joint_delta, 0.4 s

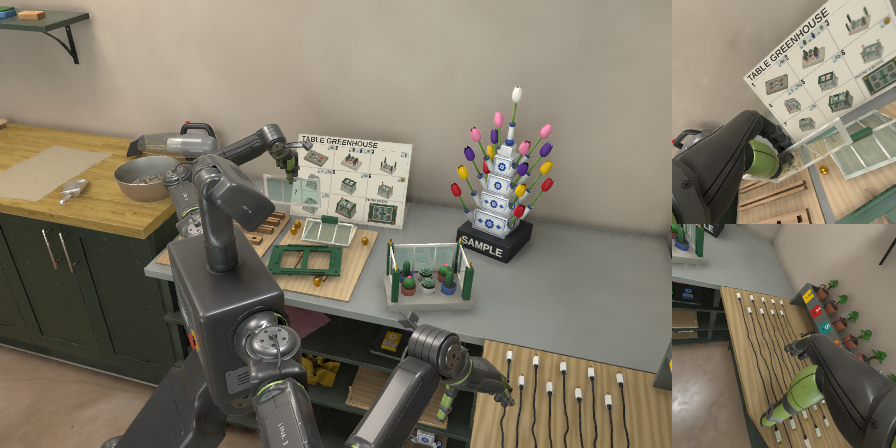R joints 90 105 -62 127 -88 78 -156, 332 -417 255, 0 0 -100, 100 0 0, 96, tips 15 -12 123, 21 106 124, 4 106 125, -13 107 122, -28 104 102. L joints 111 91 -93 97 59 -85 54, 413 604 226, 3 3 -100, -62 -78 -4, 0, tips 15 -39 124, 24 -53 125, 7 -53 125, -10 -41 57, -22 -41 52. Torso joints 367. Base. Camera -181 -924 1065, 38 76 -53, 89 -45 -1

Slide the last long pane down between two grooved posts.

R500501499500500499500500t500500500 L559387433567506407679500t501489496i498507497m499506497r500500500l500499499
